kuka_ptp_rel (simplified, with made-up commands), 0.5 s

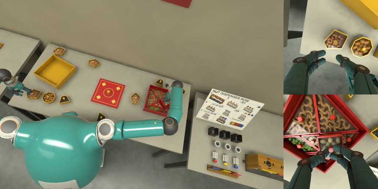R joints 121 117 -120 85 105 -76 48, 341 -653 93, 1 -2 -100, 47 -88 2, 2, tips 0 -11 145, 12 12 147, -12 4 144. L joints 113 106 -98 132 -81 76 -43, 348 347 106, 1 0 -100, 0 -100 0, 26, tips 0 22 146, 12 -21 146, -12 -20 146. Torso joints 443. Base. Camera -149 -285 1208, 42 -14 -89, -2 -99 14

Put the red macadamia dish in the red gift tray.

R: PTP_REL {A1 -2.71, A2 -1.47, A3 -2.91, A4 0.00, A5 1.84, A6 5.52, A7 -0.53}
R: GRIP(0.0)
R: SET_index({index_x 0.0, index_y -0.1, index_z -0.2})
L: GRIP(25.9)
